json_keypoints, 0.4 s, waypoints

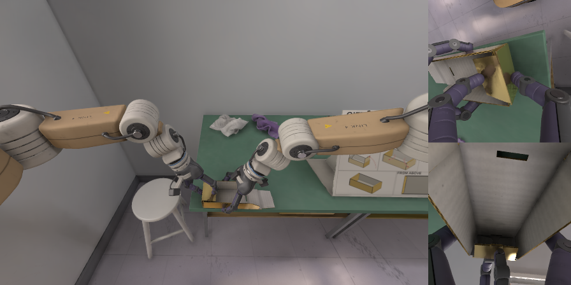R 403 -29 13, 2 50 -87, -100 -5 -5, 73, tips 0 -45 146, 0 44 146. L 405 33 39, 0 -43 -90, 26 87 -41, 34, tips 0 23 146, 0 -28 146. Base. Camera 122 1 466, 79 1 -61, 1 -100 0
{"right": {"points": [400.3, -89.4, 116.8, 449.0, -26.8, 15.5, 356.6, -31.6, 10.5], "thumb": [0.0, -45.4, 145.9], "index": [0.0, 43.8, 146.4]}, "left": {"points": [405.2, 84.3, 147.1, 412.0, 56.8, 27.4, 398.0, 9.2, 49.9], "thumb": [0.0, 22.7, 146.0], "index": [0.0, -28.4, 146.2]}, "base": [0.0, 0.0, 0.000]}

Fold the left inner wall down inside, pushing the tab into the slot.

{"right": {"points": [400.2, -88.7, 116.9, 441.5, -26.7, 15.2, 364.2, -30.7, 10.9], "thumb": [0.0, -39.0, 145.6], "index": [0.0, 34.3, 146.4]}, "left": {"points": [404.5, 78.1, 147.3, 409.1, 52.0, 28.6, 400.1, 15.9, 42.9], "thumb": [0.0, 17.2, 144.1], "index": [0.0, -19.5, 144.2]}, "base": [-0.9, 0.0, 0.000]}
